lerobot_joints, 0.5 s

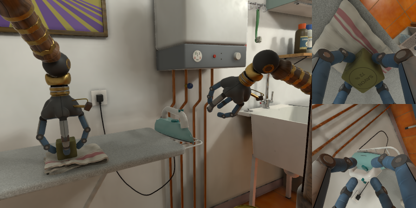R joints -87 -31 22 144 -31 -90 -41, 422 -38 1021, 75 9 -66, -20 97 -9, 50, tips 0 -35 179, 35 0 179, 0 35 179, -35 0 178. L joints 83 91 -125 105 81 -56 24, 494 583 942, -1 0 -100, -100 1 1, 57, tips 0 37 178, 39 0 178, 0 -39 178, -37 0 178. Torso joints 499. Camera -236 591 1181, 88 -44 -15, -45 -89 -4
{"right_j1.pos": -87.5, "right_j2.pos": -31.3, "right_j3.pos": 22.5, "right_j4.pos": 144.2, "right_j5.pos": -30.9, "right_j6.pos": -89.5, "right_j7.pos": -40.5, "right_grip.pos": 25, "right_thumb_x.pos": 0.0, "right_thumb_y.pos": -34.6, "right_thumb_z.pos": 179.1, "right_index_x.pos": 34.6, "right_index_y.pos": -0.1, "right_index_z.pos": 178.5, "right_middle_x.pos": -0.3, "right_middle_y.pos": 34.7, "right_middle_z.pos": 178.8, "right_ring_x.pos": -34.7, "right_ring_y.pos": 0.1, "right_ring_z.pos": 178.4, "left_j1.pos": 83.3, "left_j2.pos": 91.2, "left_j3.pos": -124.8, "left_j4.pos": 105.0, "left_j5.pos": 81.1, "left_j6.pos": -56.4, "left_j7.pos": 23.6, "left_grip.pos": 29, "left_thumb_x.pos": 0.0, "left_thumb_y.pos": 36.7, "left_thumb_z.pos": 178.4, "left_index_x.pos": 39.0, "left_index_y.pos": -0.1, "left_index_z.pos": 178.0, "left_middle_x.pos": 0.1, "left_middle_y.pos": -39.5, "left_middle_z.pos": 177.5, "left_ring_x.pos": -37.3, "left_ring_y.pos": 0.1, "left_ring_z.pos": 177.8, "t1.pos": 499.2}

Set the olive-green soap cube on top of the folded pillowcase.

{"right_j1.pos": -87.5, "right_j2.pos": -31.3, "right_j3.pos": 22.5, "right_j4.pos": 144.3, "right_j5.pos": -30.9, "right_j6.pos": -89.6, "right_j7.pos": -40.5, "right_grip.pos": 25, "right_thumb_x.pos": 0.0, "right_thumb_y.pos": -34.8, "right_thumb_z.pos": 178.3, "right_index_x.pos": 33.8, "right_index_y.pos": -0.1, "right_index_z.pos": 178.5, "right_middle_x.pos": -0.3, "right_middle_y.pos": 34.0, "right_middle_z.pos": 178.9, "right_ring_x.pos": -34.8, "right_ring_y.pos": 0.1, "right_ring_z.pos": 178.4, "left_j1.pos": 86.7, "left_j2.pos": 93.3, "left_j3.pos": -123.8, "left_j4.pos": 107.0, "left_j5.pos": 82.7, "left_j6.pos": -57.0, "left_j7.pos": 21.0, "left_grip.pos": 21, "left_thumb_x.pos": 0.0, "left_thumb_y.pos": 25.5, "left_thumb_z.pos": 173.4, "left_index_x.pos": 24.8, "left_index_y.pos": 0.3, "left_index_z.pos": 172.0, "left_middle_x.pos": 0.2, "left_middle_y.pos": -25.3, "left_middle_z.pos": 172.1, "left_ring_x.pos": -23.8, "left_ring_y.pos": -0.4, "left_ring_z.pos": 171.9, "t1.pos": 498.9}
